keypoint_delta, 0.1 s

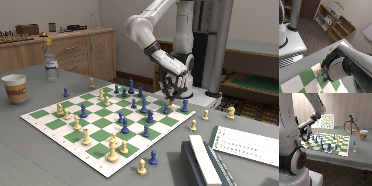R 134 353 838, 0 100 0, 99 0 -16, 0, tips 21 54 176, 34 77 178, 8 74 177, -14 57 91, -30 56 82. Base. Camera 415, 1 38 92, 100 -2 0

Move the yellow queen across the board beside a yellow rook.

R501492500504499499495499501t500506499i499496499m500499500r500500496l501501496 B500500500
